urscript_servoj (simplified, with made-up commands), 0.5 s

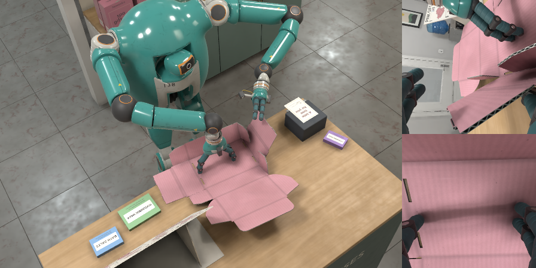R joints 96 31 -87 76 95 -77 -26, 506 -27 17, 0 1 -100, 1 100 1, 120, tips 0 -70 145, 12 68 146, -12 67 146. L joints 39 76 -51 129 -12 -22 93, 489 155 117, 77 -60 -22, -25 4 -97, 122, tips 0 72 144, 12 -68 146, -12 -68 146. Torso joints 482. Base. Camera 1451 -442 1459, -59 23 -77, 45 89 -8
right: servoj([1.6727, 0.5491, -1.5157, 1.3291, 1.6594, -1.3353, -0.4575])
right: rq_move(11)
right: set_thumb([0.000, -0.070, 0.145])
right: set_index([0.012, 0.068, 0.146])
right: set_middle([-0.012, 0.067, 0.146])
left: servoj([0.6828, 1.3344, -0.8947, 2.2467, -0.2181, -0.3888, 1.6179])
left: rq_move(8)
left: set_thumb([0.000, 0.072, 0.144])
left: set_index([0.012, -0.068, 0.146])
left: set_middle([-0.012, -0.068, 0.146])
set_torso([0.482])
set_base([0.000, 0.000, 0.0000])

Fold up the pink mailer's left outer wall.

right: servoj([1.6693, 0.5430, -1.5222, 1.3248, 1.6545, -1.3345, -0.4562])
right: rq_move(19)
right: set_thumb([0.000, -0.067, 0.146])
right: set_index([0.012, 0.067, 0.146])
right: set_middle([-0.012, 0.068, 0.147])
left: servoj([0.7087, 1.3342, -0.9029, 2.2465, -0.1805, -0.3837, 1.6023])
left: rq_move(20)
left: set_thumb([0.000, 0.066, 0.146])
set_base([0.000, 0.000, -0.0003])
